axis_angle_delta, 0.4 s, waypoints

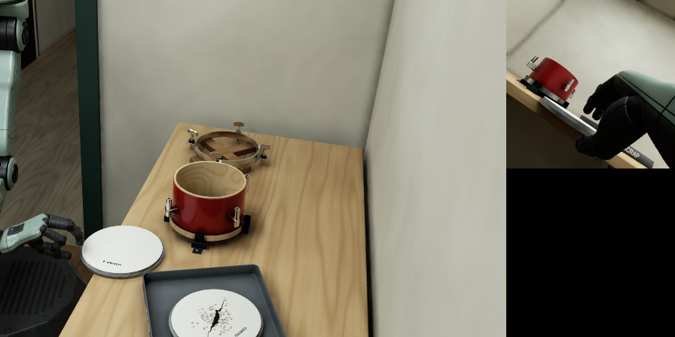R 330 -510 822, 84 4 -54, 54 2 84, 40, tips 20 26 149, 31 86 150, 8 86 150, -14 49 80. Base. Camera 579 -1891 1848, 12 86 -49, 99 -9 9

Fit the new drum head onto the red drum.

position: 4.7 0.2 -0.9; rotation: -0.22 -0.96 0.16 0.7; gripper: 4.1; thumb: 0.0 0.0 -0.1; index: 0.0 0.0 0.0; middle: 0.0 0.0 0.0; ring: 0.0 0.0 -0.1
base: 0.0 0.0 0.0
